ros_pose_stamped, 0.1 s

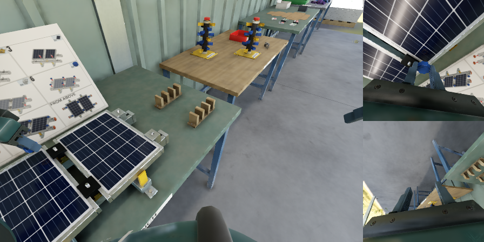R 439 -351 262, 51 0 -86, -2 100 -1, 60. L 336 468 143, 27 -1 -96, 6 100 0, 30. Base. Head 8 43. Camera 111 12 506, 72 11 -68, 15 -99 0
right_pose: {position: {x: 0.4386, y: -0.3510, z: 0.2615}, orientation: {x: -0.011, y: 0.964, z: -0.005, w: 0.265}}
right_gripper: {position: 0.0597}
left_pose: {position: {x: 0.3361, y: 0.4681, z: 0.1433}, orientation: {x: 0.030, y: 0.990, z: -0.002, w: 0.135}}
left_gripper: {position: 0.0296}
base: {forward: 0.0000, left: 0.0000, turn_left: 0.000}
head: {pan: 0.148, tilt: 0.750}

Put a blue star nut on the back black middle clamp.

right_pose: {position: {x: 0.4385, y: -0.3510, z: 0.2615}, orientation: {x: -0.011, y: 0.964, z: -0.004, w: 0.265}}
left_pose: {position: {x: 0.3540, y: 0.4336, z: 0.1406}, orientation: {x: 0.059, y: 0.988, z: -0.009, w: 0.144}}
left_gripper: {position: 0.0000}
base: {forward: -0.0002, left: 0.0001, turn_left: 0.000}
